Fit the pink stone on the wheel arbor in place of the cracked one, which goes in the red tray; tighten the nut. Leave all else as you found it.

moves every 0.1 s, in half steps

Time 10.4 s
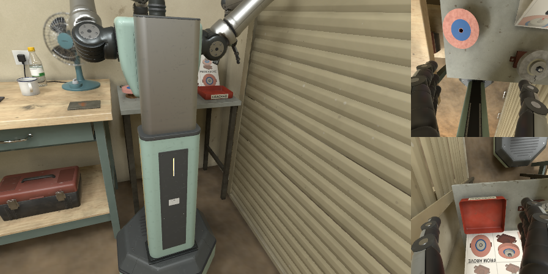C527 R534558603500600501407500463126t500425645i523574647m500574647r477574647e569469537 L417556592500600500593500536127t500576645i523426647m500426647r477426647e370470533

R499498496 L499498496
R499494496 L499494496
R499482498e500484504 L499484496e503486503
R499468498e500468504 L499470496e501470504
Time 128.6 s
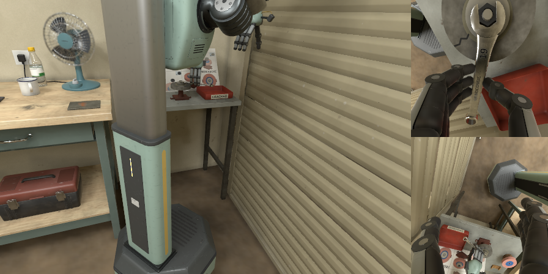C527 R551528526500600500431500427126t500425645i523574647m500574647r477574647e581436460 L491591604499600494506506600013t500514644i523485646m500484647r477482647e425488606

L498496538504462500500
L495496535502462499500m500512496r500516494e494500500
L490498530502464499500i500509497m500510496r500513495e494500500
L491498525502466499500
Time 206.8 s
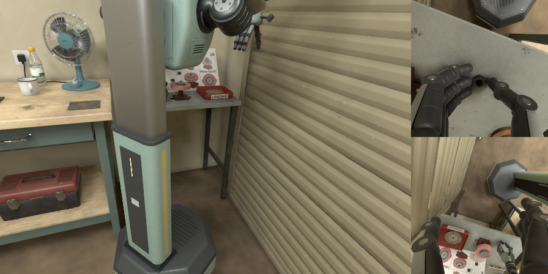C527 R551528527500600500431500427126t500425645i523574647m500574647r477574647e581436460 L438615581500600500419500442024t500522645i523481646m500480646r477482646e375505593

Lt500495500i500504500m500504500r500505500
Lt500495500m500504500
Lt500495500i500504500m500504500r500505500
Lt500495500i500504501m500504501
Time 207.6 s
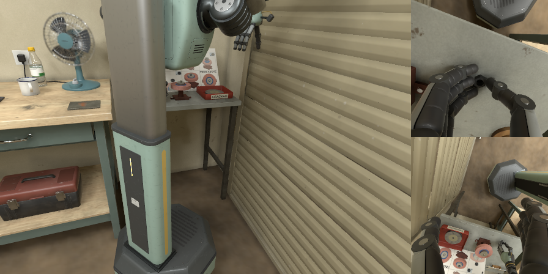C527 R551528527500600500431500427126t500425645i523574647m500574647r477574647e581436460 L438615581500600500419500442018t500519645i523490646m500484646r477493647e375505593

Li500504500r500504500
Li500505500
Li500499500r500500499
Lt500496499i500499500m500502500r500501500
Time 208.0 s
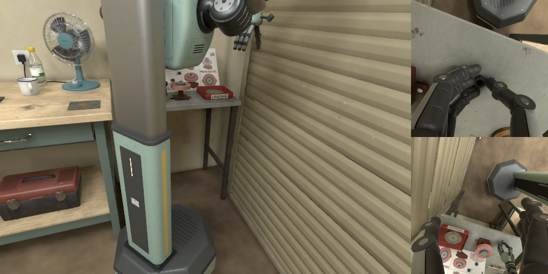C527 R551528527500600500431500427126t500425645i523574647m500574647r477574647e581436460 L438615581500600500419500442018t500519645i523493646m500484646r477495646e375505593

Lr500501499
Li500501500
hold
hold
L499492496
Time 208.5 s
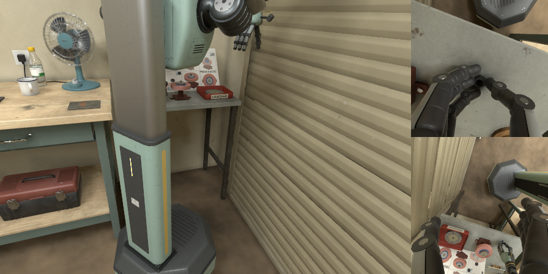C527 R551528527500600500431500427126t500425645i523574647m500574647r477574647e581436460 L438615581500600500419500442017t500518644i523493646m500484646r477497645e375505593

L501482497
L504472499m500504499
L504460500500498500500r500501500
L516440509500490500500
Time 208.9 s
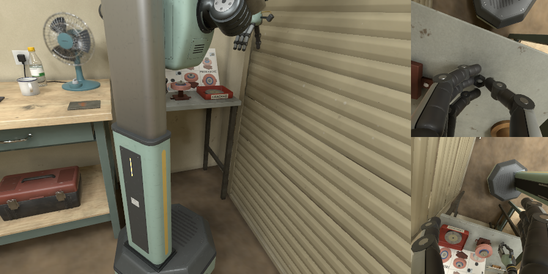C527 R551528527500600500431500427126t500425645i523574647m500574647r477574647e581436460 L438611581500600500419500442017t500517644i523494646m500484647r477497645e374503592

L528426521500484500500
L541424531501478502500m500504498
L548430539501472502500
Re499500503 L557438544500470500500i500501500e552458527
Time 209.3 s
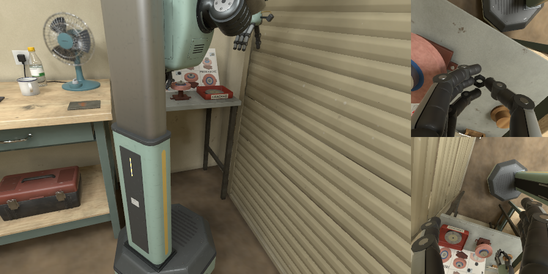C527 R550528527500600500431500427126t500425645i523574647m500574647r477574647e581436460 L445595586500600501428500431016t500517644i523494646m500484647r477497645e379498595

L560444547500470500500m500504499e556450527
L564452552500470500500e564448526
L566462551500472500500e565454523
L563474550500478500500e568466520
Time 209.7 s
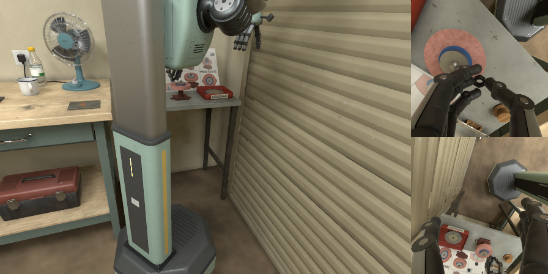C527 R551528527500600500431500427126t500425645i523574647m500574647r477574647e581436460 L458584598500600500445500416016t500517644i523494646m500484647r477498645e392487601

L551490542500484500500e558490515
L533504528502490499500
L513514512502496499500
L503510503
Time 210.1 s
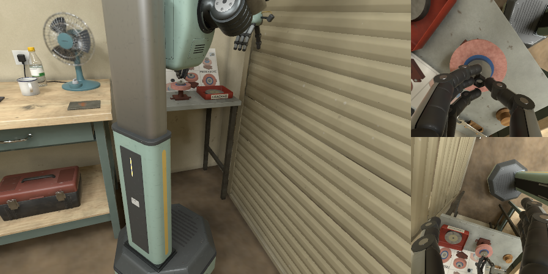C527 R551528527500600500431500427126t500425645i523574647m500574647r477574647e581436460 L468584606500600500455500411016t500517644i523494646m500484647r477498645e400486603

hold
hold
hold
hold
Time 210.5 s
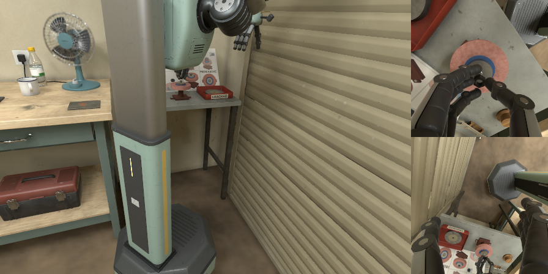C527 R551528527500600500431500427126t500425645i523574647m500574647r477574647e581436460 L468584606500600500454500411016t500517644i523494646m500484647r477498645e400486603

L503502497
L503504497
L503506497
L501508497
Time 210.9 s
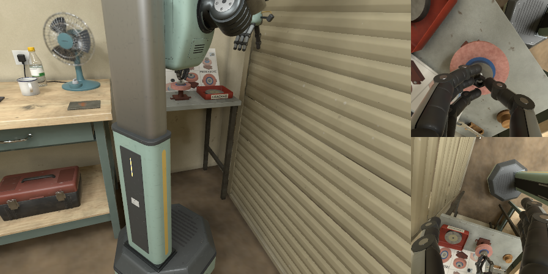C527 R551528527500600500431500427126t500425645i523574647m500574647r477574647e581436460 L469585606500600500454500411016t500517644i523494646m500484647r477498645e401487603

L499508498
L497506499
L499506498
L499508498
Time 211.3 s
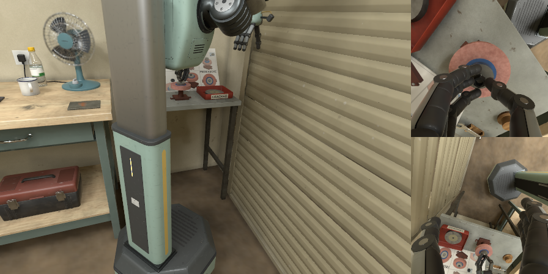C527 R551528527500600500431500427126t500425645i523574647m500574647r477574647e581436460 L469587606500600500454500411016t500517644i523494646m500484647r477498645e401488604

hold
hold
hold
L499498496500546500500t500494498i500501499m500506498r500501500
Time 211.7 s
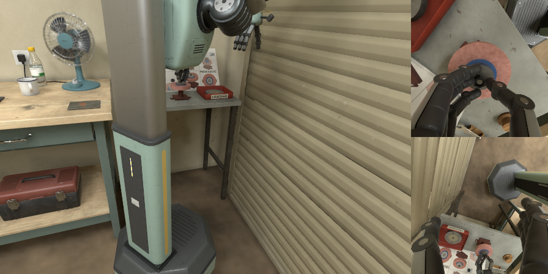C527 R551528527500600500431500427126t500425645i523574647m500574647r477574647e581436460 L469588606500600500454500411016t500518645i523495646m500484646r477498645e401488604

L499498496498594501500t500493498i500502499r500502500e504486500
L499500496498612501500
L499498496500612500500m500507498r500502499
L499498498500614500500e504488500
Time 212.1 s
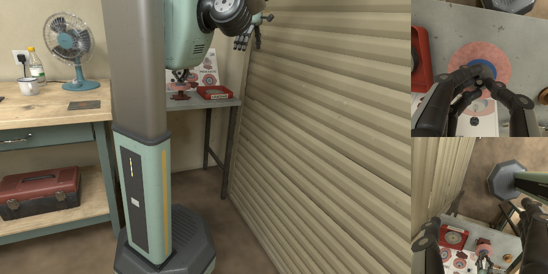C527 R551528527500600500431500427126t500425645i523574647m500574647r477574647e581436460 L469588605500600500405500469015t500517644i523496645m500484646r477499645e402486603

L497498499498612501500i500501500
L499498498498612501500t500493498e504488500
L499500498497614499500
L499498498497614499500e508486499
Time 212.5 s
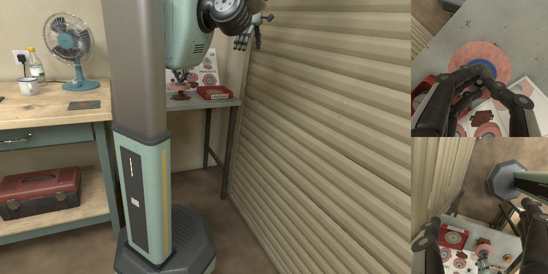C527 R551528527500600500431500427126t500425645i523574647m500574647r477574647e581436460 L468588605500600500414500550015t500517645i523497645m500485647r477500644e402484603

L500498500500614500500
L500500500500614500500
L500498500500614500500e503506501
L500498500497614499500
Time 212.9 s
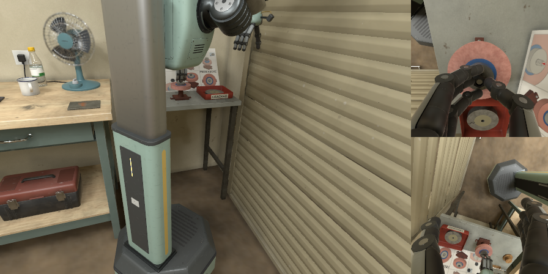C527 R551528527500600500431500427126t500425645i523574647m500574647r477574647e581436460 L468588606500600500482500598015t500517645i523497645m500484647r477500644e403482603

L500500500497614499500
L501498497500614500500i500501500m500508497r500501500
L501498497500612500500e507504501
L501500497498612501500
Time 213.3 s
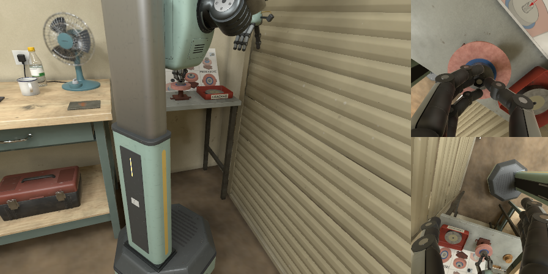C527 R551528527500600500431500427126t500425645i523574647m500574647r477574647e581436460 L468588606500600500563501578015t500516645i523498645m500484647r477501644e403482603

L501500497498612501500
L501498497499616498500e504502500
L501498497499614498500
L501498497500612500500
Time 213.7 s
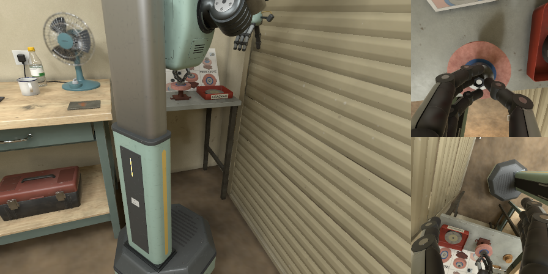C527 R551528527500600500431500427126t500425645i523574647m500574647r477574647e581436460 L469588606500600500600500504015t500516645i523498645m500484647r477501644e403482603

L501498497498612501500
L501500497498614501500e505506502
L501500497500612500500
L501498497499614498500
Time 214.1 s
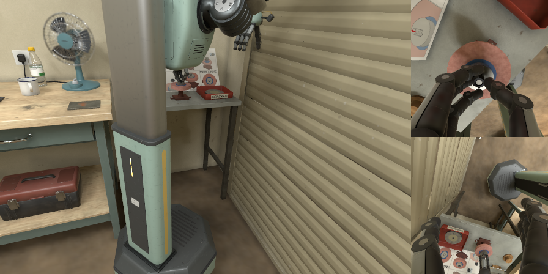C527 R551528527500600500431500427126t500425645i523574647m500574647r477574647e581436460 L469588606499600500569500427015t500516645i523498645m500484647r477501644e404482603

L501498497498606501500t500495499m500507498
L499498498500566500500t500498499m500502499
Lt500500499m500499500
L499500498500500500500t500501500i500499500r500499500
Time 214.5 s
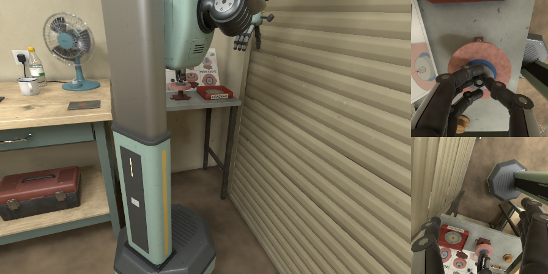C527 R551528527500600500431500427126t500425645i523574647m500574647r477574647e581436460 L469588606500600500525500403016t500517645i523498645m500483647r477501644e405480603

L499500498500488500500i500498500m500499500r500498500
L497498497500448500500t500501500m500499500
L497498497500408500500t500503500i500496500m500497500r500496500
L497500497502388499500t500507500i500490501m500494500r500490501
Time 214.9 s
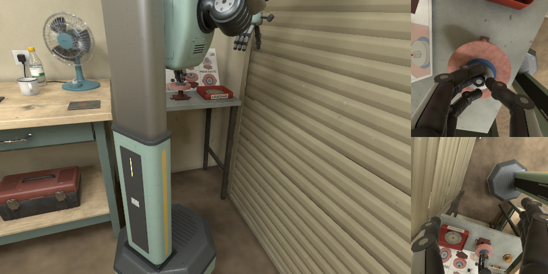C527 R551528527500600500431500427126t500425645i523574647m500574647r477574647e581436460 L469588606500600499558500419020t500519645i523496645m500481647r477499644e404482603

L497500499503384501500t500507500i500486501m500494500r500485502e501510502
L499498496501386502500t500504500i500487501m500497500r500484502
L501496497502386499500t500501500
L499498498502384499500t500499500m500502500
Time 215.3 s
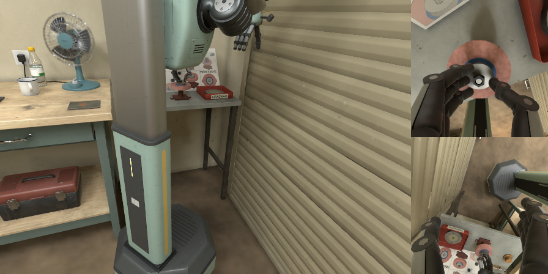C527 R551528527500600500431500427126t500425645i523574647m500574647r477574647e581436460 L469588606500600500600500492031t500524645i523482646m500477647r477483646e402485603

L499500498503384501500t500498500r500497500e499512503
L499500498503384501500m500503500
L499498498502386499500i500499500
L499498498500384500500e498508501
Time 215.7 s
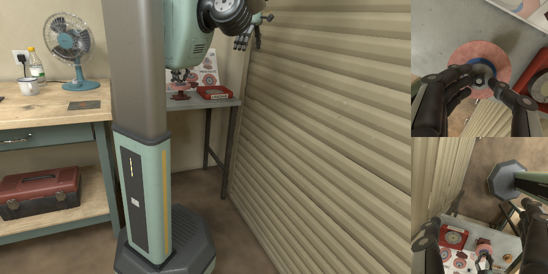C527 R551528527500600500431500427126t500425645i523574647m500574647r477574647e581436460 L469588606500600500570500572026t500523645i523480646m500479647r477480646e401488604

L499500496500386500500
L501498497503384501500
L499498498503384501500e501510502
L499500498502384499500
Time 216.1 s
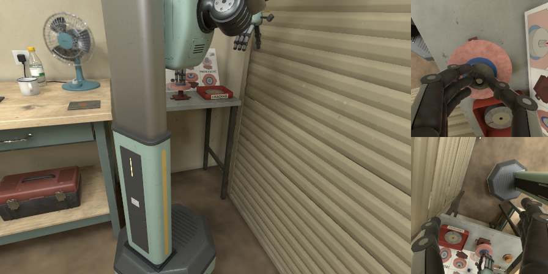C527 R551528527500600500431500427126t500425645i523574647m500574647r477574647e581436460 L469588606500600500490500599026t500523645i523479646m500480647r477480646e401490604

L501500497502386499500e504496500
L499500496500384500500e504488500
L499496498502384499500
L499498496503384501500
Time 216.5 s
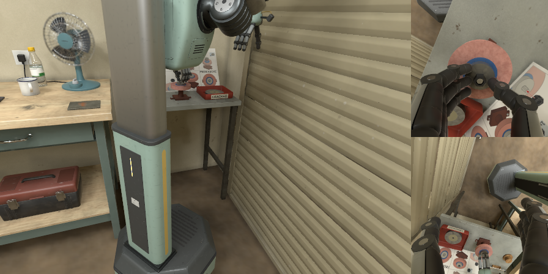C527 R551528527500600500431500427126t500425645i523574647m500574647r477574647e581436460 L469588606500600500417500556026t500523645i523479646m500480647r477480646e400490603

L499500496501386502500e505508502
L500498500500386500500e509490501
L500498500502386499500
L501498497502384499500e504502500
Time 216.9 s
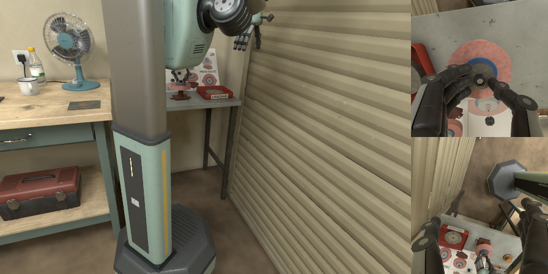C527 R551528527500600500431500427126t500425645i523574647m500574647r477574647e581436460 L469588606500600500404500473026t500523645i523479646m500480647r477480646e401490604

L499500496502394499500t500498500i500501500m500502500r500501500
L499498498502434499500t500495500i500504500m500506500r500505500
Lt500495500
Lt500495500i500504500m500505500r500505500
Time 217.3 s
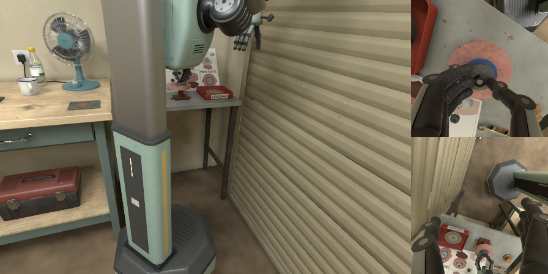C527 R551528527500600500431500427126t500425645i523574647m500574647r477574647e581436460 L469589606500600500429500430018t500519645i523482646m500484647r477483646e400491604

Lt500498500i500501500m500501499r500501500
Lt500497499m500503499
Lt500494497i500502499m500505498r500501499
L499498498500508500500t500490496i500504499m500507498r500504499
L499498498500548500500t500486494i500506498m500509497r500506498
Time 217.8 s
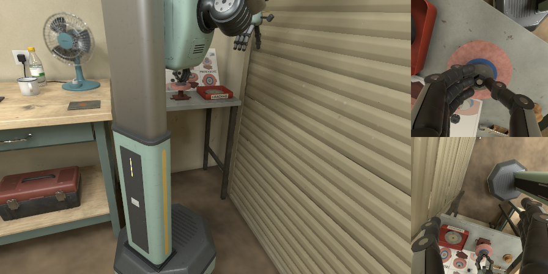C527 R551528527500600500431500427126t500425645i523574647m500574647r477574647e581436460 L469589606500600500428500431016t500517645i523484646m500484647r477485646e400491604

L499498498500592500500t500485494i500506498m500510496r500506498e504488500
L502496499498612501500t500487494m500511496
L502496499498616501500t500487495i500503499m500513496r500503499
L504498499499614498500t500488495i500501500e504486500
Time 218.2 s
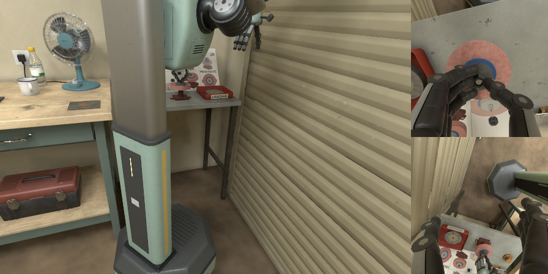C527 R550528527500600500431500427126t500425645i523574647m500574647r477574647e581436460 L468589606499600500400499492015t500515644i523490644m500483647r477491644e401489604

L504496499499614498500m500512496r500501500
L504496499498618501500t500490496i500499500r500499500
L503498497498616501500m500511496e513486501
L503496497500616500500t500491497i500499501r500498501
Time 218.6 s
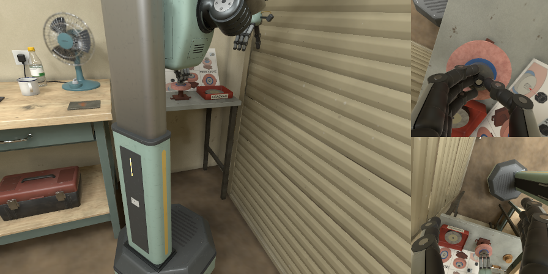C527 R550528527500600500431500427126t500425645i523574647m500574647r477574647e581436460 L468589606500600499438500578015t500515644i523490644m500484647r477492644e402486603

L503496497500614500500i500499501
L503496497500614500500
L503498497497614499500t500491497m500510497e511484500
L500498496497614499500t500492497i500499500
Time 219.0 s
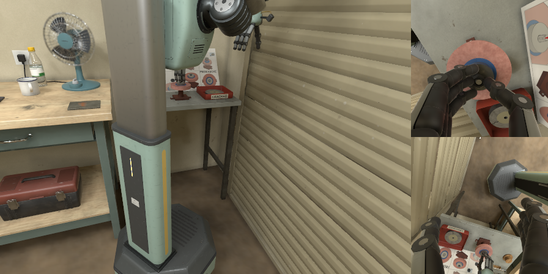C527 R550528527500600500431500427126t500425645i523574647m500574647r477574647e581436460 L468589606500600499519501598015t500516645i523490645m500484647r477490645e403484603

L500496496500616500500t500493497r500499500
L500498496500616500500m500510497
L500498496498616501500t500494498e505504502
L500498496498616501500
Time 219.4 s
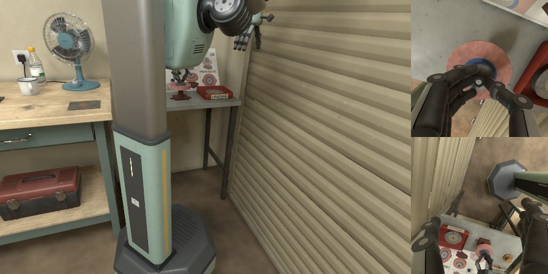C527 R551528527500600500431500427126t500425645i523574647m500574647r477574647e581436460 L469589606500600500582501557015t500516645i523489645m500483647r477490645e404482603

L499498496499614498500
L499498496499614498500t500493497e500502500
L499498498500616500500
L499498498498614501500
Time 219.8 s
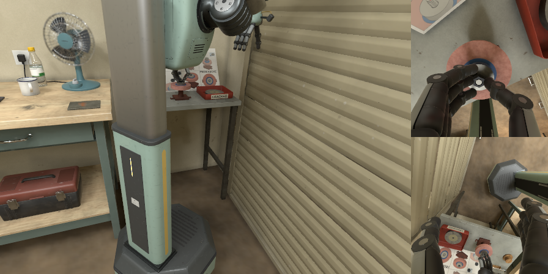C527 R551528527500600500431500427126t500425645i523574647m500574647r477574647e581436460 L469589606500600500597500474015t500516645i523489645m500484647r477489645e404482603

L499498498498614501500
L499498498500616500500
L499496498499608498500t500494498m500508497
L499498498499564498500t500498499m500503499
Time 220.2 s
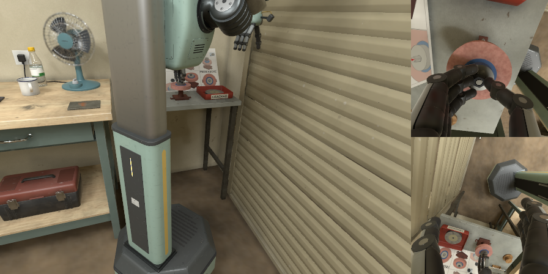C527 R551528527500600500431500427126t500425645i523574647m500574647r477574647e581436460 L469589606499600500535500406015t500516645i523489645m500484647r477489645e405480603

L500498500t500501500m500499500
Li500499500r500499500
L499498498500490500500i500498500m500499500r500498500
L499498498501450502500t500501500i500498500m500499500r500498500e507502501
